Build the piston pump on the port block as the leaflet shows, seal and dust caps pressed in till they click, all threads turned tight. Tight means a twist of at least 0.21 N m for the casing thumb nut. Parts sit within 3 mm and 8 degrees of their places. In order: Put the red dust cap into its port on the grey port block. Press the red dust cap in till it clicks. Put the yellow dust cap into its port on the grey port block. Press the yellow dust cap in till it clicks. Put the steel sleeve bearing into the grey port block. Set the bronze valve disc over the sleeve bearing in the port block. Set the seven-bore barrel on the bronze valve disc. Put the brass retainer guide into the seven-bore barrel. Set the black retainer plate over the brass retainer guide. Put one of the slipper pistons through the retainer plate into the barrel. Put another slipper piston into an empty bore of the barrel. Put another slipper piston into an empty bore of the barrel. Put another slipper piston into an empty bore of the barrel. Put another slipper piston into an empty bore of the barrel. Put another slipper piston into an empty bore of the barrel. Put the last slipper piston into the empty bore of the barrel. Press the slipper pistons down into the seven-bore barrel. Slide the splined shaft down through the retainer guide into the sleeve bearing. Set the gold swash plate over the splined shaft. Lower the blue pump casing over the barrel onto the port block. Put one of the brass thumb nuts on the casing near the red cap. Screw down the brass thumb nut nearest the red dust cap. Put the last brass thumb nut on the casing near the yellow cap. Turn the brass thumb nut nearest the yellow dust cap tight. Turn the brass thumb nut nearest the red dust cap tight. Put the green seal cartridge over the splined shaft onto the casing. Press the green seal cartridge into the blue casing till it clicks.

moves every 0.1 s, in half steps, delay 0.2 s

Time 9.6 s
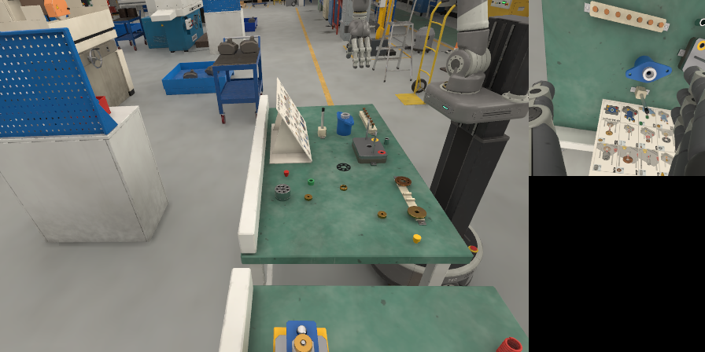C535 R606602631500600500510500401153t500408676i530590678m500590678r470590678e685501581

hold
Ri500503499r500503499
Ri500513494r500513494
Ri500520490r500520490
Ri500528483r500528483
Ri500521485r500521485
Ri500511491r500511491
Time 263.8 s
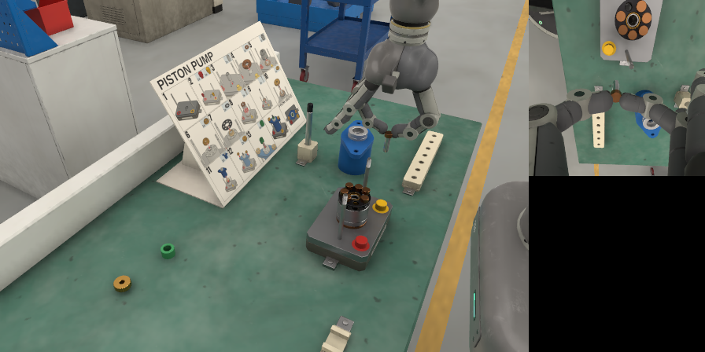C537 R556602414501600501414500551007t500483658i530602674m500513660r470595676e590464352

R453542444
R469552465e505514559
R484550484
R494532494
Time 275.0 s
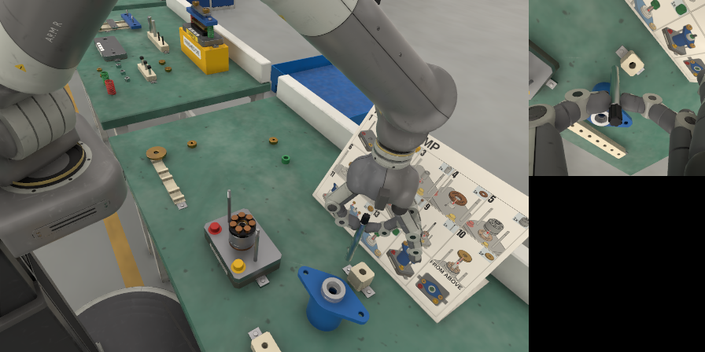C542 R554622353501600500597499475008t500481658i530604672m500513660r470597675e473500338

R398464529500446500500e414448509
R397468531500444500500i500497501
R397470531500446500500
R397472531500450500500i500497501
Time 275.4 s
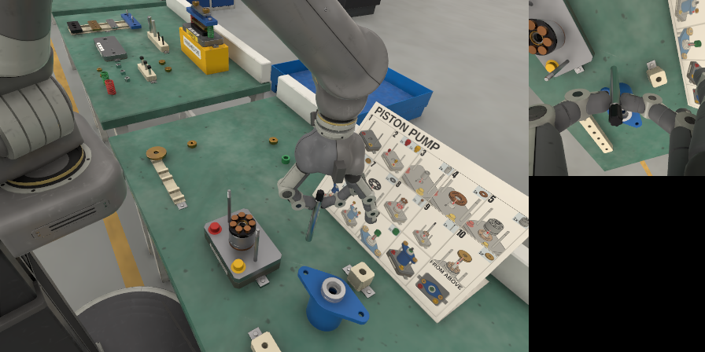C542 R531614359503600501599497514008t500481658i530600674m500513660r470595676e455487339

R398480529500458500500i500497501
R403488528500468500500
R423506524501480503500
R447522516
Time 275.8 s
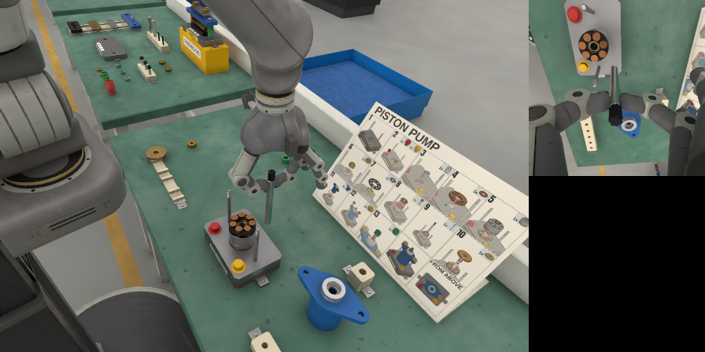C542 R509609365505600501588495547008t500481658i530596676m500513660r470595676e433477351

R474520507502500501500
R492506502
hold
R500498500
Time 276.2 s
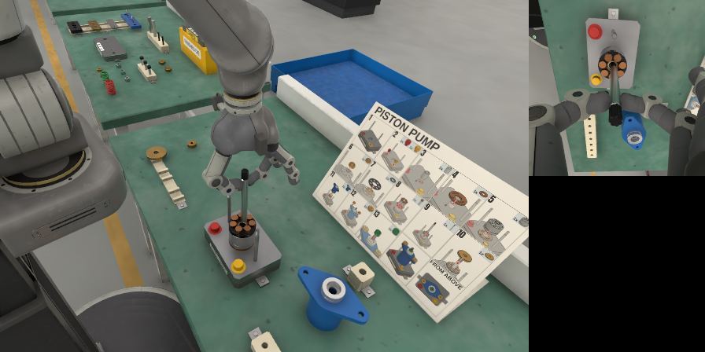C542 R499613368504600502585495552008t500481658i530595676m500513660r470595676e424475360

hold
hold
R498512499499500502500
R499526497
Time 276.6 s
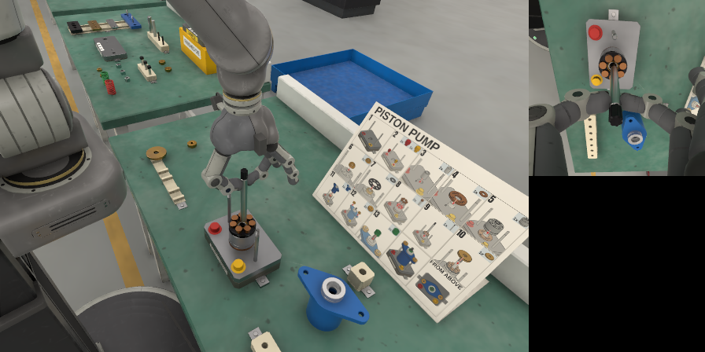C542 R499612368504600502586495552008t500481658i530595676m500513660r470595676e424475360

R501528498
R500520500
R497510501
hold
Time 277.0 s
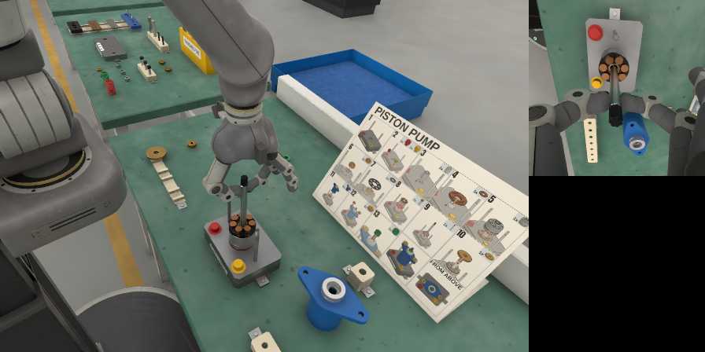C542 R499617368503600502586496552008t500482657i530595676m500513659r470595676e429476355

hold
hold
R497488501
R498472499
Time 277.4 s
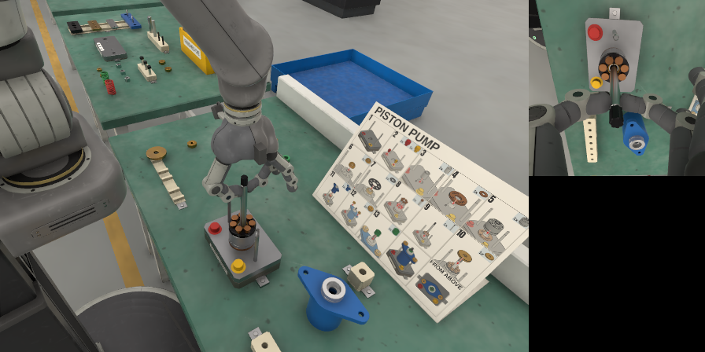C542 R499617368504600501586496552008t500482656i530595676m500513659r470595676e429476355

R500476500
hold
hold
hold
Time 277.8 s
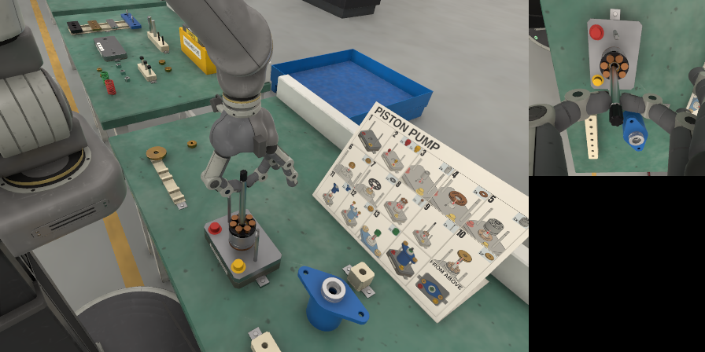C542 R498613368504600501586496552008t500482657i530595676m500513660r470595676e425476359

R501508503
R501520503
R502522501
R502516501
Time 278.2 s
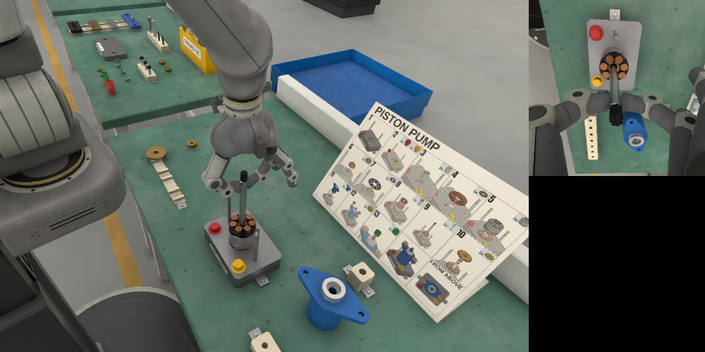C542 R499615368503600502586496552008t500482657i530595676m500513660r470595676e426476358

R499508502
hold
hold
R499488497
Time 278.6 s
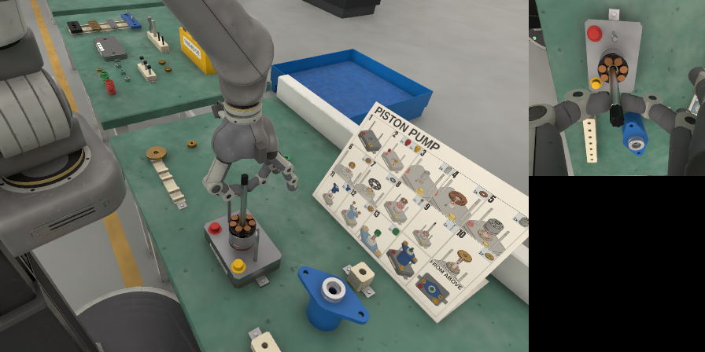C542 R499617368504600501586496552008t500482657i530595676m500513659r470595676e430476355

R498472499
R499474502t500507497m500485491
hold
hold
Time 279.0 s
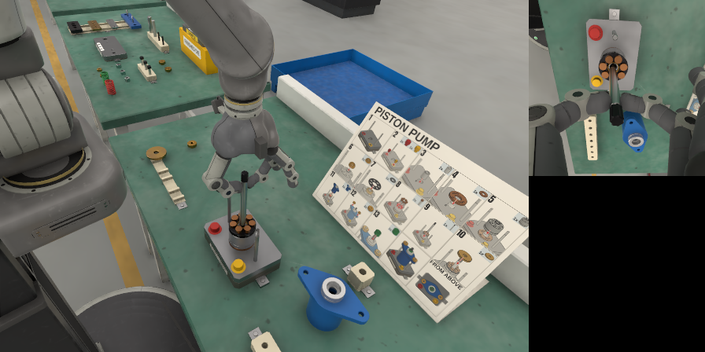C542 R499613368504600501586496552008t500482657i530595676m500513660r470595676e427476358

hold
R501512498
R501522498
R501524498e526506467
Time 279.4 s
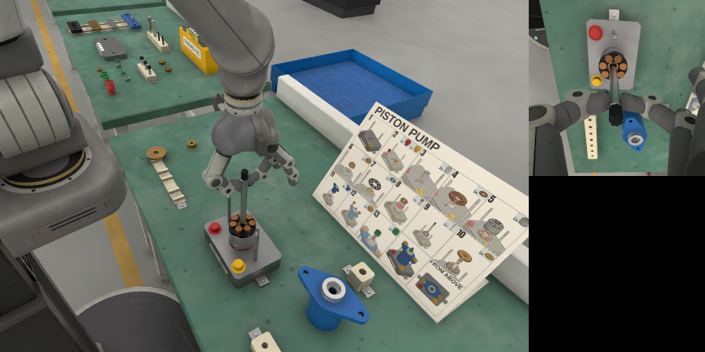C542 R499613368504600501586496552008t500481658i530595676m500513660r470595676e425476359

R500518500e520506473
R499510502e510504488
R499508502e506504494
Re505502496
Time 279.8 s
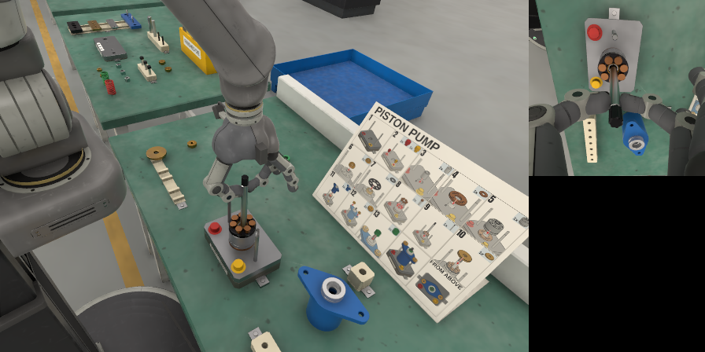C542 R499617368503600502586496552008t500482657i530595676m500512658r470595676e430476353

hold
hold
R498488499
R498472499
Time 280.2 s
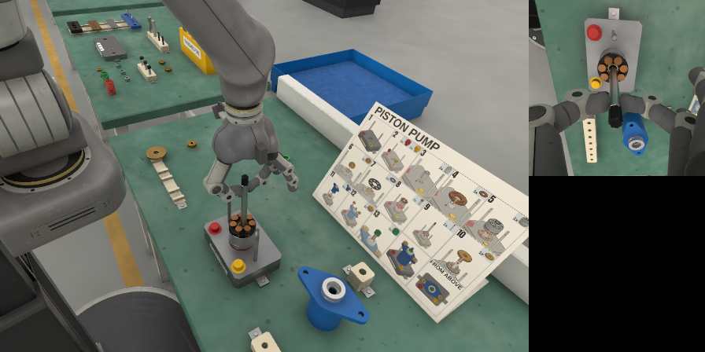C542 R499617368503600501586496552008t500481656i530595676m500512658r470595676e430477353

R499476502
R499488502
hold
hold
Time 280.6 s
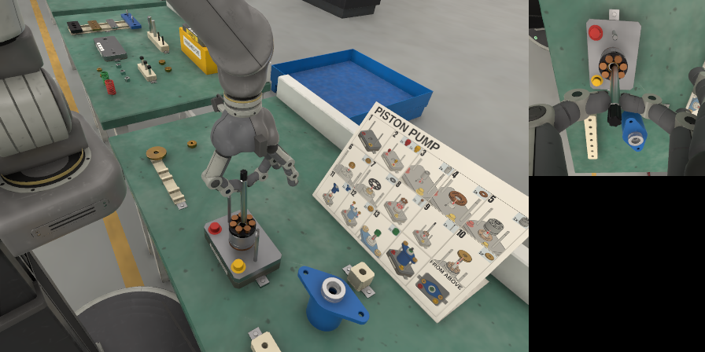C542 R499613368504600501586496552008t500481658i530595676m500512659r470595676e426476358

R498510499498500503500
R498522499497500505500
R501524498
R502518501
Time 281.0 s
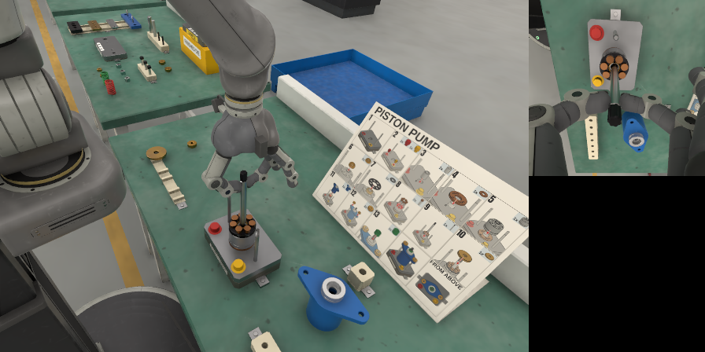C542 R499615368502600501586498552008t500481658i530595676m500512659r470595676e427476356

R499510502
hold
hold
R498488499
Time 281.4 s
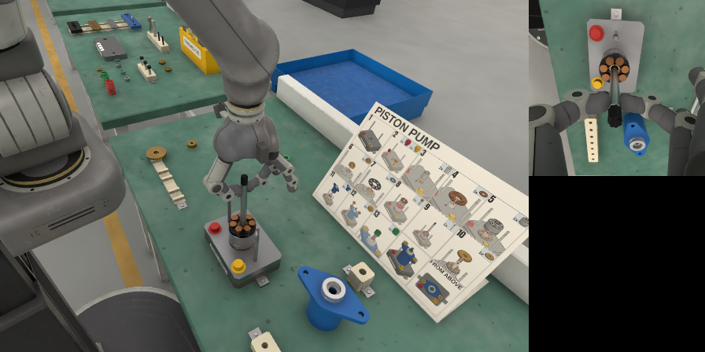C542 R499617368501600500586499552008t500481657i530595676m500512658r470595676e432477352

R497472498
R497476501
R499490502
hold
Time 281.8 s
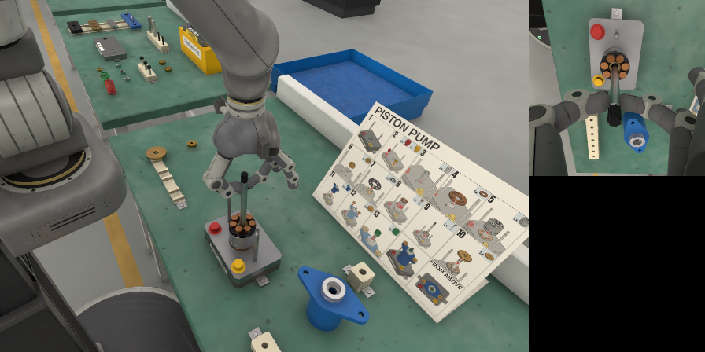C542 R499614368501600500586499552008t500481658i530595676m500512659r470595676e428476355

hold
R500508500
R500518500
R500514500
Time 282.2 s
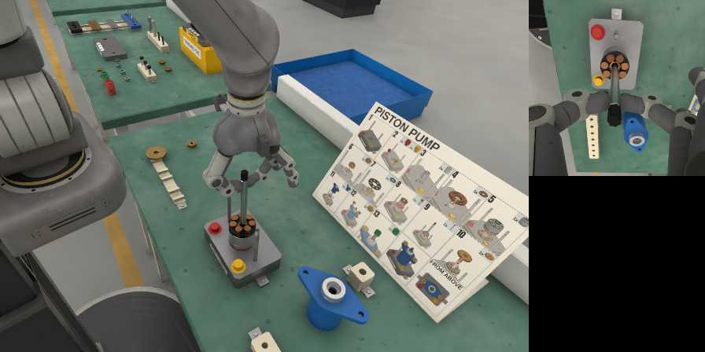C542 R499613368501600500586499552008t500481658i530595676m500512659r470595676e428476356

hold
R497498501500500500500
hold
R501500498
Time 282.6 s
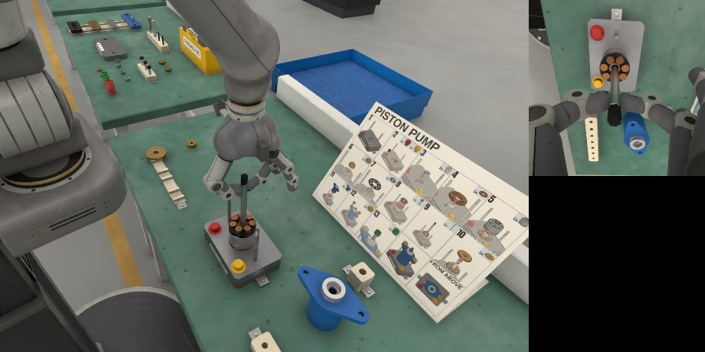C542 R499616368501600500586499552008t500481658i530595676m500512659r470595676e430477354

R500504500
R499506502
R499508502
R502508501
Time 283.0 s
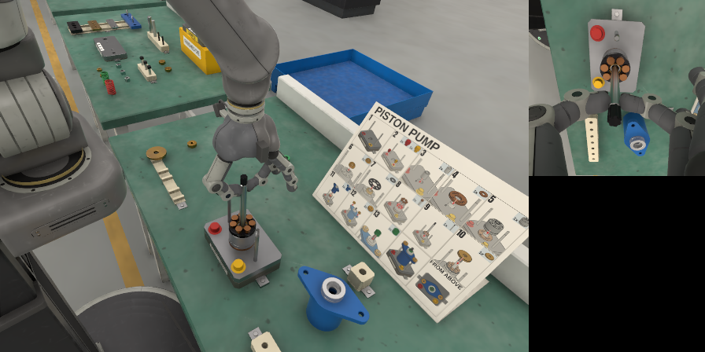C542 R499617368501600500586499552008t500481658i530595676m500512659r470595676e430477353

hold
R500500500
hold
hold
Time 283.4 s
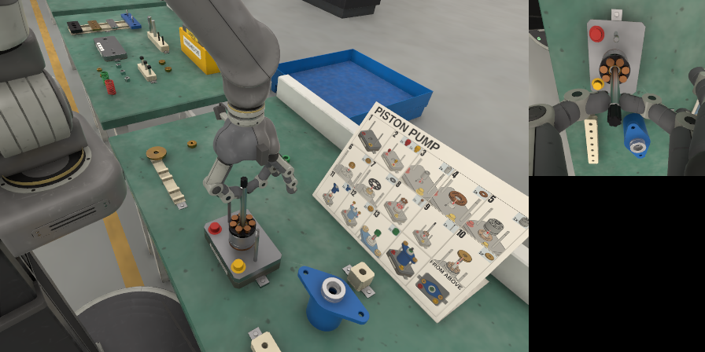C542 R499618368501600500586499552008t500481658i530595676m500512659r470595676e432477352

R501520498
R501540498m500487493
R500550500
R500550500
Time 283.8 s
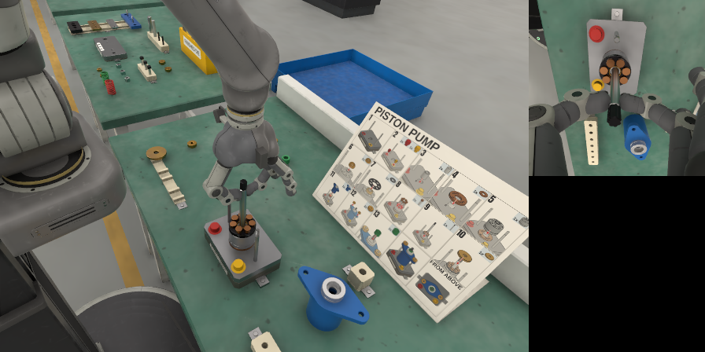C542 R499621368501600500586499552008t500481658i530595676m500512659r470595676e434478350

R499548502e548522474
R499542502
R500524500
hold
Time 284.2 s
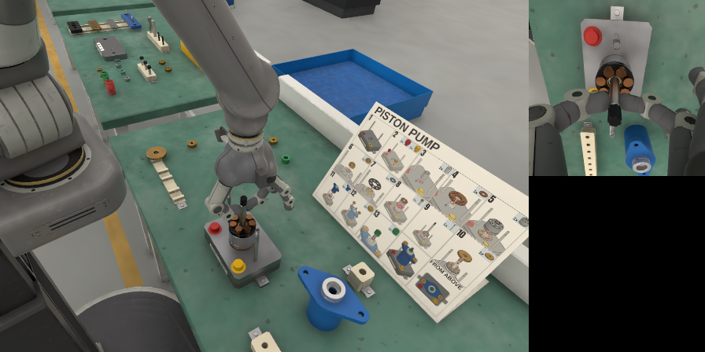C542 R499632368501600500586499552008t500481658i530595676m500512659r470595676e445482343

R497500501
hold
Rt500506497m500490494
Rt500502499m500496498
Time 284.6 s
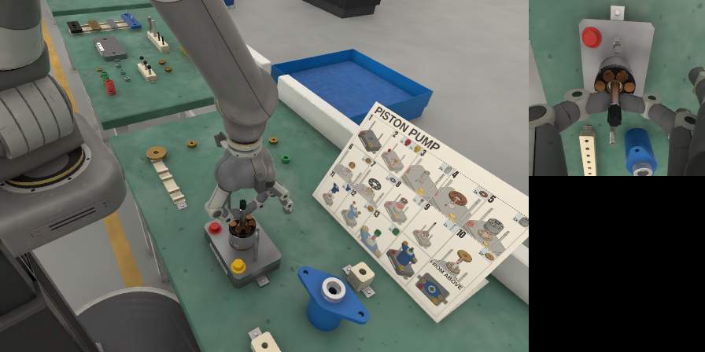C542 R499634368501600500586499552008t500481658i530595676m500512659r470595676e448484343

Rt500499500m500501500
R503500499t500498500m500502500
Rt500497500m500503500
R500500500t500496500m500504500
Rt500492500i500514493m500509500r500514493
Rt500495500i500520489r500517491
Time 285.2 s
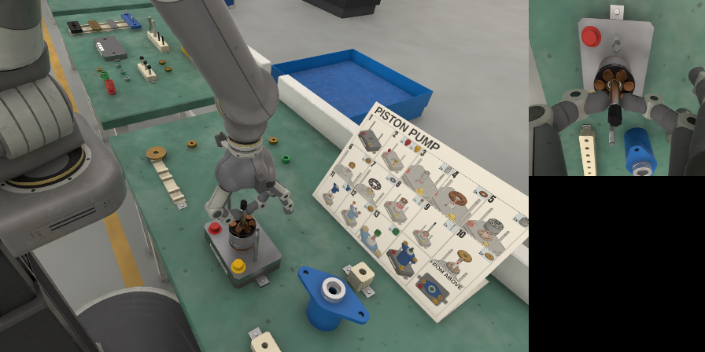C542 R499634368501600500586499552013t500479658i530595676m500515659r470595676e448484343

Rt500498500i500522486r500517490
Ri500515489r500516489
Ri500510492r500513490
Ri500506495r500509493
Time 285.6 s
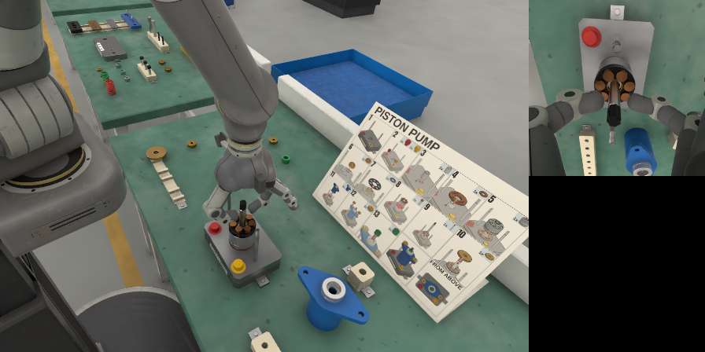C542 R499634368501600500586499552027t500473658i530613666m500523659r470610668e448483343

R500496500i500504497r500505496
R500476500
R500456500i500501499
R498448499
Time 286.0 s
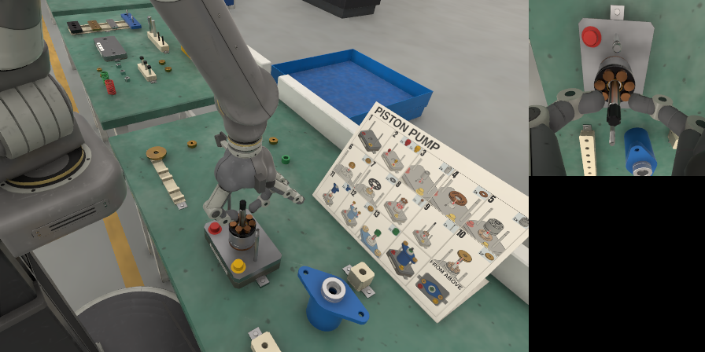C542 R499634368501600500586499552027t500474658i530624658m500524660r470624658e448483343

R498454499
R500474500i500503497
hold
hold
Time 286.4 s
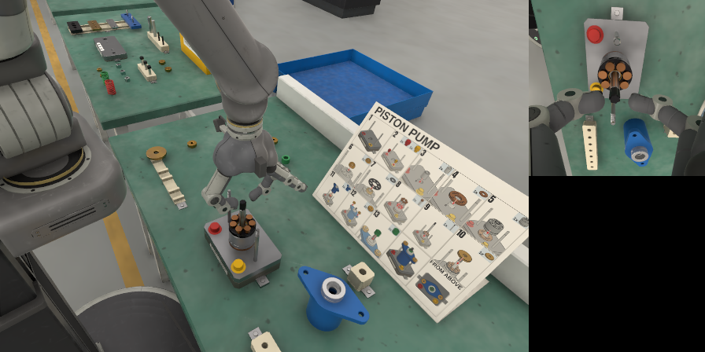C542 R499624368501600500586499552027t500474658i530622660m500524660r470624658e437479347

R500500500
R500498500m500500501
Rt500493508m500508508
Rt500475518m500528518
